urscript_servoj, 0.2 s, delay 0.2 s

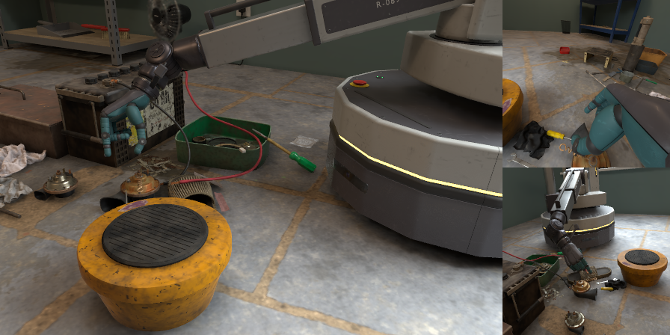R joints 25 73 216 49 -53 -33, 774 -168 148, 4 53 -85, 100 -8 0, 27, tips 15 15 122, 15 77 123, 7 36 87, -8 31 78, -18 32 70. Torso joints 16. Camera 793 685 517, -31 -84 -45, -94 34 3
servoj([0.4309, 1.2705, 0.216, 0.8551, -0.9259, -0.5751])
rq_move(182)
set_thumb([0.015, 0.015, 0.122])
set_index([0.015, 0.077, 0.123])
set_middle([0.007, 0.036, 0.087])
set_ring([-0.008, 0.031, 0.078])
set_little([-0.018, 0.032, 0.070])
set_torso([0.016])

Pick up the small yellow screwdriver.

servoj([0.3479, 1.2750, 0.197, 0.6422, -0.7857, -0.5007])
rq_move(221)
set_thumb([0.015, 0.025, 0.122])
set_index([0.015, 0.065, 0.123])
set_little([-0.018, 0.032, 0.071])
